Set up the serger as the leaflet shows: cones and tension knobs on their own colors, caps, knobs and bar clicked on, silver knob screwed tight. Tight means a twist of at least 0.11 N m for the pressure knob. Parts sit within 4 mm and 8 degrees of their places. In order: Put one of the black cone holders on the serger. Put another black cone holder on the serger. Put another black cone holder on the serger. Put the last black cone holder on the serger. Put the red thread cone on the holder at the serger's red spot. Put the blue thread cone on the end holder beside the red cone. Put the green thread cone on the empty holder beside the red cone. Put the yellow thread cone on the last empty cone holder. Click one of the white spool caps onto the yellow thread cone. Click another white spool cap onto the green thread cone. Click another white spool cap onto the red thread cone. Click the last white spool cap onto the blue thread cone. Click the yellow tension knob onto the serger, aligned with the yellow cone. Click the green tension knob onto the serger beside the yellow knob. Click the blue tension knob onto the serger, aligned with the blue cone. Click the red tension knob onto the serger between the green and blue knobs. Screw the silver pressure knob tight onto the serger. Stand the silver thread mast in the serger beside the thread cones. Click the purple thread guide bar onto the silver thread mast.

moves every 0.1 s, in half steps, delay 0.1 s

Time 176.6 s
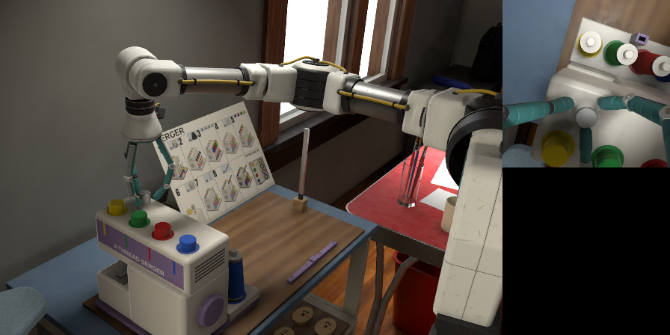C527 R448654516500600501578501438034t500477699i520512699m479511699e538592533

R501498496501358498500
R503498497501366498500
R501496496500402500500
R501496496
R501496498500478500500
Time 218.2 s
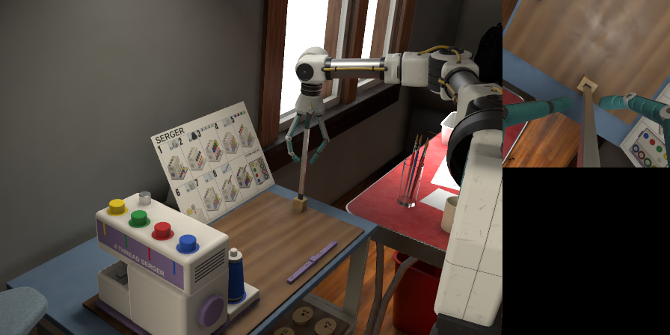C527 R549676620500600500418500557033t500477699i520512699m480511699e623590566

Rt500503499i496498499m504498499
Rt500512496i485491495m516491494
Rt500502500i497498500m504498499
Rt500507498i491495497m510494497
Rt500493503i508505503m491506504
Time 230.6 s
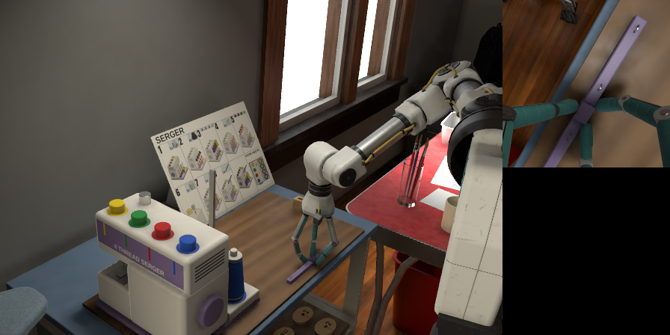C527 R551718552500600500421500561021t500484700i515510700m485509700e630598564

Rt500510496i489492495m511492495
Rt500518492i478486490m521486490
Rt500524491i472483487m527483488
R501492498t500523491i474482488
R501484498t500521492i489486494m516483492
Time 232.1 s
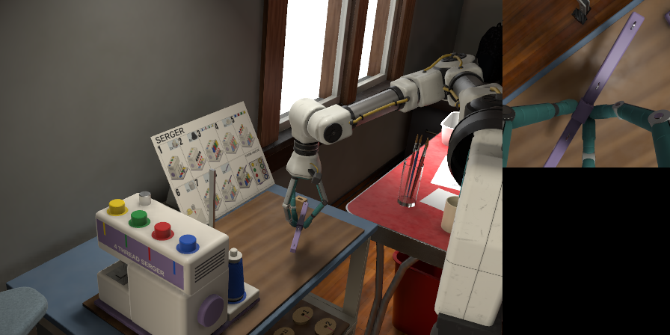C527 R536685550500600500401500517010t500483699i506507697m494507697e623591566

R419382482500450500500
R415384481500450500500
R414388478500448500500
R411390475500448500500e411460496
R408392471500450500500i501485497m500484497e411452492
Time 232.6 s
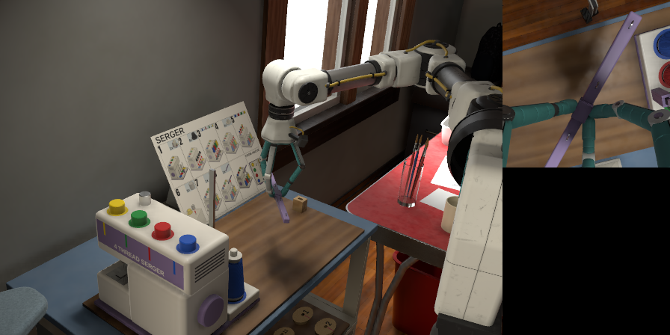C527 R519662547500600500402500481011t500482699i506506697m494507697e607585566

R406394466502450501500e404454487
R404400461502450501500e402456482
R401406456502448501500
R400420444500448500500
R398434433500450500500
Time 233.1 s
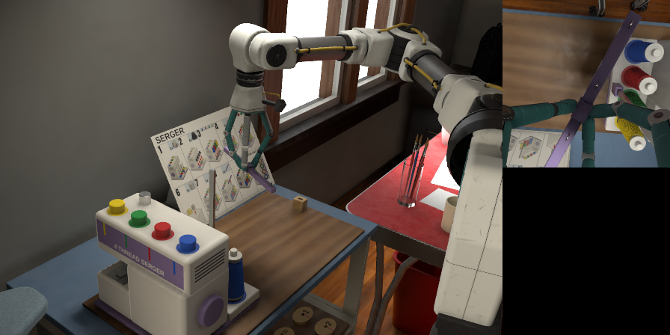C527 R500643540500600500414500448011t500482699i506506697m494507697e586575562

R410456429500450500500
R434480439502450501500
R462496456502458501500e457498483
R484500476501472503500e481500493
Re496500499
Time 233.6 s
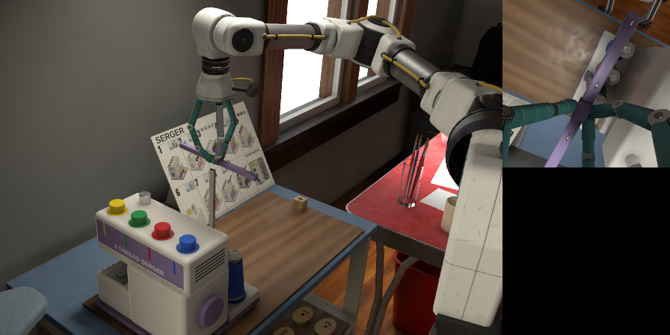C527 R485636529500600501436501423011t500482699i506506697m494507697e572573557

R500498496499496502500
hold
Rt500522492i501486498m500485497
R501496496501502498500
R496498494506504491500
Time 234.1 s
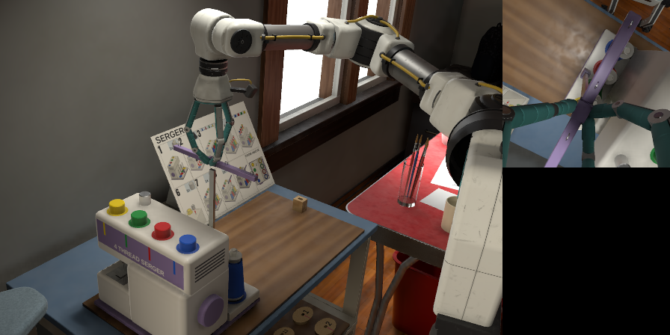C527 R484636528499600500439500421011t500482699i506506697m494507697e572573557

R491500490510508487500
R489508489510508487500
R495516491
R500522496
R503524499
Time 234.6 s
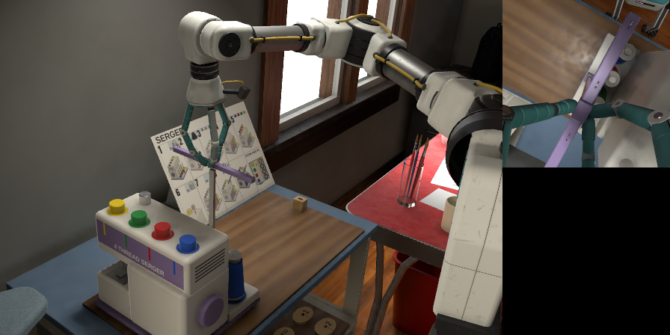C527 R483638528506600505436508424011t500482699i506506697m494507697e566572554

R503516499
hold
hold
hold
R501508496t500531487i496483495m504482495
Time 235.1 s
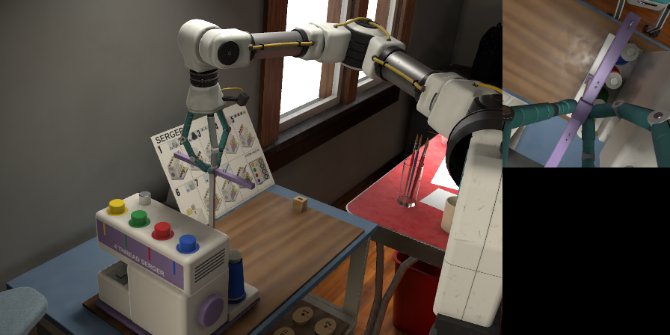C527 R484641528506600505436508424011t500482699i506506697m494507697e566574554

R501520496t500541480i484476488m516475488
R501530496t500544478i482474486m518473486
R501532496i482473487
R503534497t500541481i479470484m521469484
R503532499t500543481i461474474m539474474
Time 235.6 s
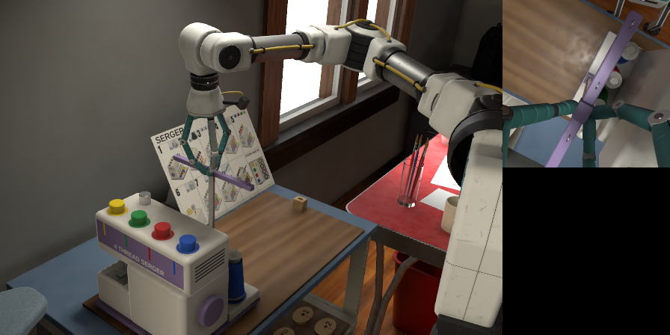C527 R483643527505600505436507424009t500483698i505507696m495507696e566575554

R502516501t500546478i458472470m541472471e502500501
R502502501i459472471
R503492499
R503486497t500544479
R504484495
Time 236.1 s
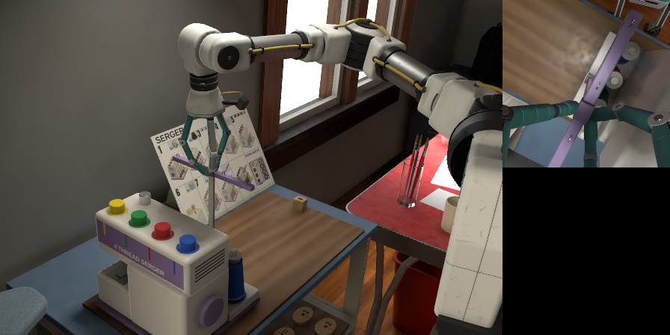C527 R483643528506600505436508424009t500485698i503508696m496509696e566574554

Rt500541481i464473474m537472474
Rt500534487i472477482m529476482
R501494496t500532488i474478484m527478484
hold
hold
R501504496
